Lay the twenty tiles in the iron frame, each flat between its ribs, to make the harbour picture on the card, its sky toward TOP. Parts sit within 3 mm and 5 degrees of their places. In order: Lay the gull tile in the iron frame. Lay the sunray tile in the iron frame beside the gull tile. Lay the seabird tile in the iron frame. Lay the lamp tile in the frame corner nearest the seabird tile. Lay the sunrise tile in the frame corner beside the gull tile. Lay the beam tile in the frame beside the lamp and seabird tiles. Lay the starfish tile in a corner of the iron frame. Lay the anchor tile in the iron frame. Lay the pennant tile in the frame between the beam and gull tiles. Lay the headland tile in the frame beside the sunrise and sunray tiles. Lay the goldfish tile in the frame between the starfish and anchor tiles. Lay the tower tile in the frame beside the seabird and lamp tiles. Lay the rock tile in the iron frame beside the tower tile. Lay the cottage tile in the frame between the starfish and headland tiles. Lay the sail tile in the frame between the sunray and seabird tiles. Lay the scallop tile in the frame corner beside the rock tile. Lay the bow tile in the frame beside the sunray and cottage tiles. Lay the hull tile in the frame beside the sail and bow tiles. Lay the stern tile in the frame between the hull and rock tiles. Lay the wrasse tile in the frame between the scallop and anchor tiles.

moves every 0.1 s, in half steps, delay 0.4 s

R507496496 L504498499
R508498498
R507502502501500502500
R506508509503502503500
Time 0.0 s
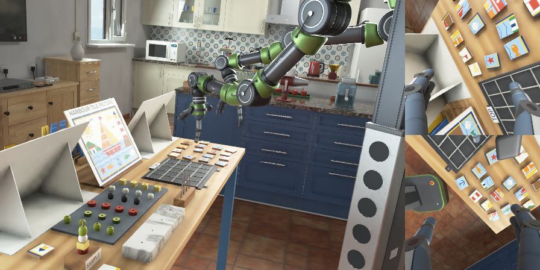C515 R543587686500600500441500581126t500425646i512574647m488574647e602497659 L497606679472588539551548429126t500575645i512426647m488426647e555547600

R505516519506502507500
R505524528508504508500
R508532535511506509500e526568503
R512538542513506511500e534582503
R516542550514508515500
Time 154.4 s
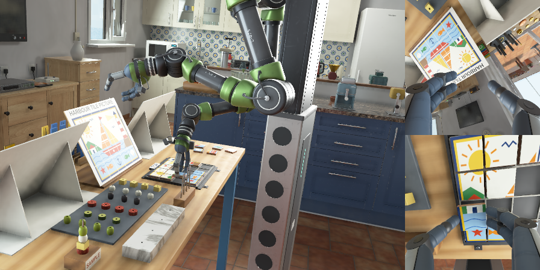C515 R491634608498600494530507595045t500469645i512531647m488531646e576549648 L432553577434566536428458445054t500536645i512465647m488466646e555538524

Rt500498500i500502500m500503500
Rt500497500i500504500m500504500
Ri500503500m500503500
hold
Ri500502500
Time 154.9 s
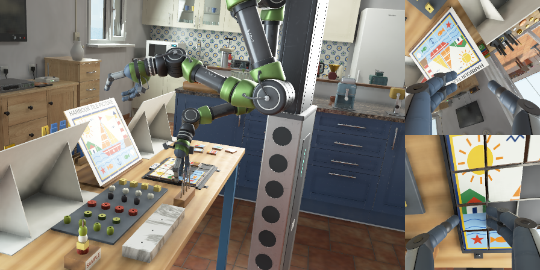C515 R491638608497600495530506595046t500468645i512531647m488531646e574549648 L432553577434566536428458445054t500536645i512465647m488466646e555538524

hold
Ri500502500
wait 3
R503500500
hold
hold
R503486500
R501470501500502500500
R502460514500506500500t500499500i500499500
R501460534500514500500
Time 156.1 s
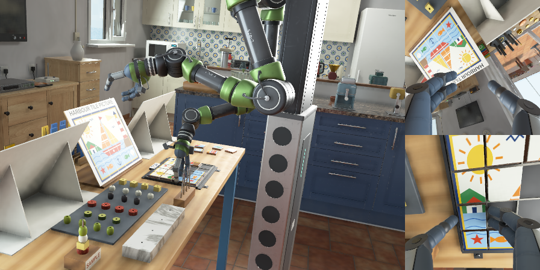C515 R491638608497600495530506595053t500465645i512535646m488534646e574549648 L432553577434566536428458445054t500536645i512465647m488466646e555538524

R500466567500526497500
R500472599500538497500
R499478629502550496500
R501486649502558496500
R500490660502564496500
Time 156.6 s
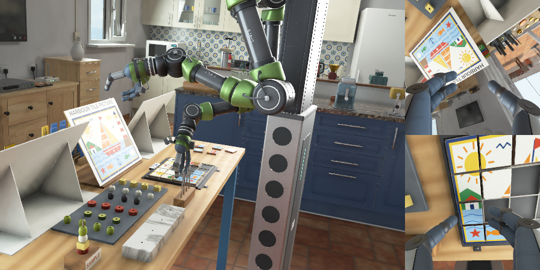C515 R491633610497600495533506594053t500465645i512535646m488534646e578549649 L432553577434566536428458445054t500536645i512465647m488466646e555538524

R501494664503566497500
R500498666504566496500
R500502666504566496500
R500504666504566496500
R501506667504564496500
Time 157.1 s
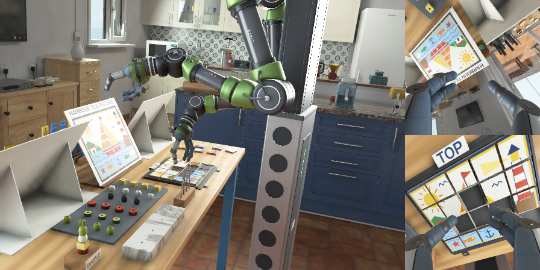C515 R491628634498600495561505579053t500465645i512535647m488535646e585547643 L433553577434566536428458445054t500536645i512465647m488466646e555538524

R501506667504564496500
R500508669504566496500
R501512667504566496500
R500514666504564496500
R500516657504560496500
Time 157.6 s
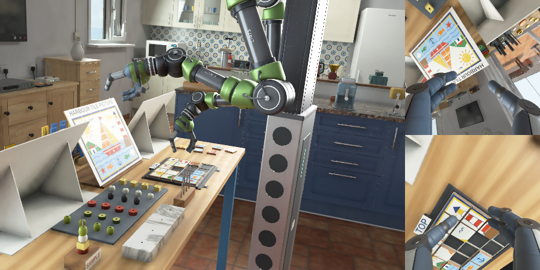C515 R491628672499600496593503537053t500465645i512535647m488535646e578548638 L433553577434566536428458445054t500536645i512465647m488466646e555538524

R500518642506556498500
R500520609506544498500
R499520578504530499500
R500514543504516499500
R500506518503508500500
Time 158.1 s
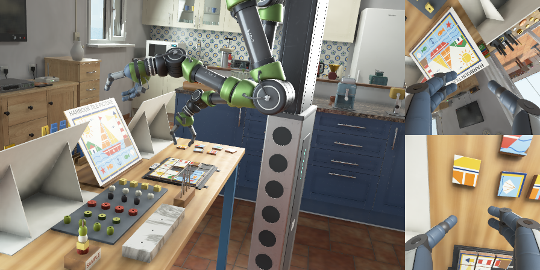C515 R491631708500600498600500491053t500465645i512535647m488535646e564549647 L432553577434566536428458445054t500536645i512465647m488466646e555538524

hold
hold
hold
R501514499
R501526499
